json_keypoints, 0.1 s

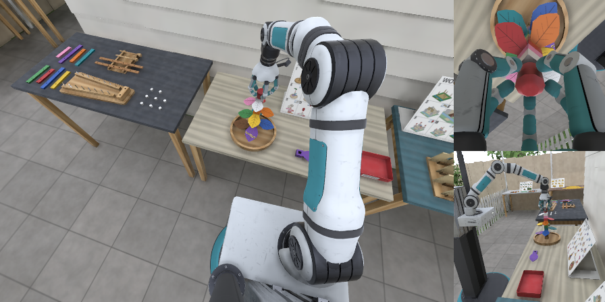R 665 197 1037, 0 0 -100, -94 33 0, 42, tips 0 -29 146, 27 -9 147, 17 23 147, -17 24 146, -28 -9 147. Camera 7 203 1649, 47 11 -88, 23 -97 0
{"arm": {"points": [665.3, 197.5, 1156.8, 694.5, 187.2, 1036.8, 635.7, 207.7, 1036.9], "thumb": [0.0, -28.8, 146.4], "index": [26.6, -8.9, 146.6], "middle": [17.4, 23.3, 146.5], "ring": [-16.9, 24.1, 146.4], "little": [-27.9, -8.9, 146.7]}}

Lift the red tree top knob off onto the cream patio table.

{"arm": {"points": [664.9, 197.8, 1156.2, 687.3, 174.8, 1036.2, 641.9, 220.5, 1036.2], "thumb": [0.0, -30.1, 146.4], "index": [28.3, -9.5, 146.6], "middle": [17.8, 24.0, 146.5], "ring": [-17.4, 24.8, 146.4], "little": [-28.7, -9.3, 146.7]}}
